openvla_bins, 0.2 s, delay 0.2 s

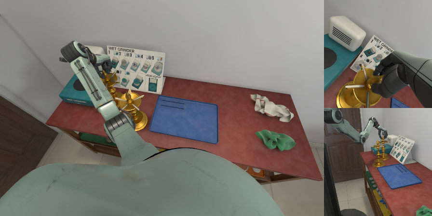R -332 -198 805, 0 53 85, 22 -83 52, 22, tips 19 34 149, 31 76 150, 8 76 149, -13 52 67. Base. Head 28 57. Camera 844, 0 -55 -84

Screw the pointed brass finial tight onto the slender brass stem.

128 128 128 128 156 170 16 128 128 128 128 128 128 128 129 129 128 128 128 128 128 128 128 128
